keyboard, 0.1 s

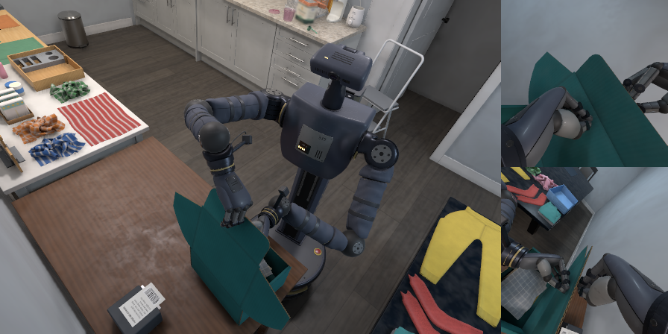R 25 650 452, -12 99 -11, 69 0 -72, 0, tips 13 39 124, 21 47 125, 4 49 125, -13 51 121, -28 53 109. L 30 735 441, -94 -14 -29, -30 0 95, 0, tips 13 -38 124, 21 -45 124, 4 -49 124, -12 -51 121, -28 -53 109. Base. Camera 1057, 8 71 70, 99 -11 0

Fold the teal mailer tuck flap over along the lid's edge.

R> d2 f4 w3
